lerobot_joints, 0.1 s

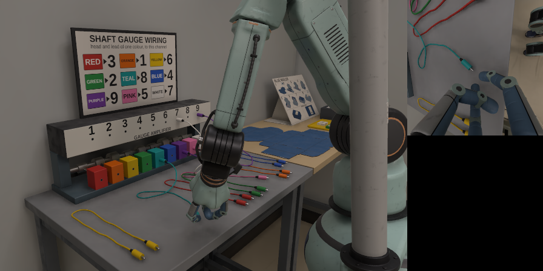R joints -53 22 138 -73 39 -25, 277 195 893, 42 -28 -86, -72 48 -51, 25, tips 0 28 102, 14 8 147, -15 9 146. Torso joints 272. Base. Camera -174 737 1295, 62 -74 -27, -77 -64 1
{"j1.pos": -53.3, "j2.pos": 22.0, "j3.pos": 137.9, "j4.pos": -73.3, "j5.pos": 38.7, "j6.pos": -25.2, "grip.pos": 18, "thumb_x.pos": 0.0, "thumb_y.pos": 28.2, "thumb_z.pos": 102.3, "index_x.pos": 14.5, "index_y.pos": 8.2, "index_z.pos": 146.6, "middle_x.pos": -14.9, "middle_y.pos": 8.7, "middle_z.pos": 146.3, "t1.pos": 271.8, "forward.pos": 0.0, "left.pos": 0.0, "turn_left.pos": 0.0}

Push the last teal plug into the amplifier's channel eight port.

{"j1.pos": -53.4, "j2.pos": 21.9, "j3.pos": 137.0, "j4.pos": -70.2, "j5.pos": 39.6, "j6.pos": -26.1, "grip.pos": 18, "thumb_x.pos": 0.0, "thumb_y.pos": 28.2, "thumb_z.pos": 102.3, "index_x.pos": 14.1, "index_y.pos": 8.2, "index_z.pos": 146.5, "middle_x.pos": -14.4, "middle_y.pos": 8.3, "middle_z.pos": 146.5, "t1.pos": 271.8, "forward.pos": 0.0, "left.pos": 0.0, "turn_left.pos": 0.0}
